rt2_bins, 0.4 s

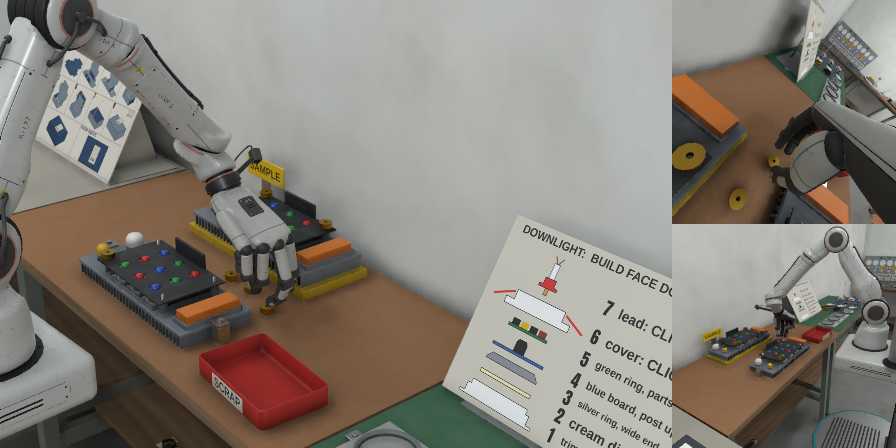R 575 -34 48, 0 -1 -100, 6 -100 1, 32, tips 22 40 176, 33 93 178, 9 93 178, -14 57 94, -30 56 85. Base. Camera -459 -1275 909, 64 65 -41, 72 -69 1

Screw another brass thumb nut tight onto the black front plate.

0 129 127 109 128 128 128 201 128 130 128 128 126 128 128 126 128 128 128 128 128 128 128 128 128 128
